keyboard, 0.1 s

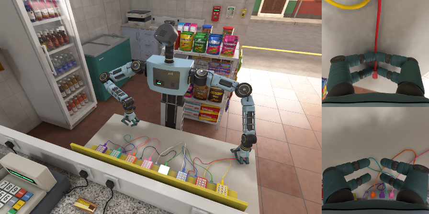R -230 918 973, 0 100 0, 95 1 -33, 18, tips 19 -17 109, 19 17 109, -19 17 109, -19 -17 109. L 551 1023 729, 0 100 0, -9 0 100, 0, tips 19 4 106, 19 -5 106, -19 -11 106, -19 11 106. Base. Camera 1013, 0 61 80, 100 0 0

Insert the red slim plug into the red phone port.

L> a1 r7
